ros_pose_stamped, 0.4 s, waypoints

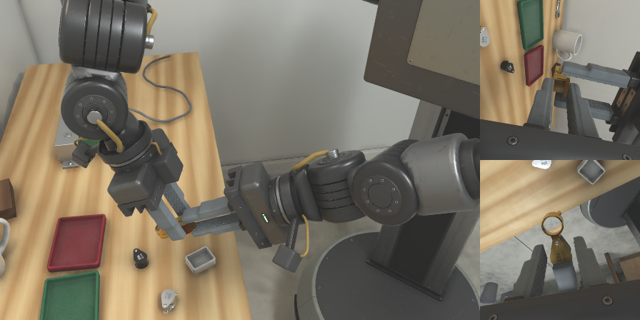R 567 -249 198, -17 35 -92, -88 -48 -2, 33. L 556 -227 199, 45 -79 -42, 18 -39 90, 17. Camera 868 71 692, -61 -44 -66, -58 81 0
right_pose: {position: {x: 0.5671, y: -0.2490, z: 0.1985}, orientation: {x: -0.844, y: 0.498, z: 0.164, w: 0.111}}
right_gripper: {position: 0.0328}
left_pose: {position: {x: 0.5558, y: -0.2270, z: 0.1993}, orientation: {x: 0.820, y: 0.200, z: 0.148, w: 0.515}}
left_gripper: {position: 0.0170}

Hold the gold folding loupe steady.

right_pose: {position: {x: 0.5704, y: -0.2561, z: 0.2101}, orientation: {x: -0.842, y: 0.497, z: 0.172, w: 0.119}}
left_pose: {position: {x: 0.5554, y: -0.2269, z: 0.1998}, orientation: {x: 0.820, y: 0.200, z: 0.148, w: 0.516}}
left_gripper: {position: 0.0103}
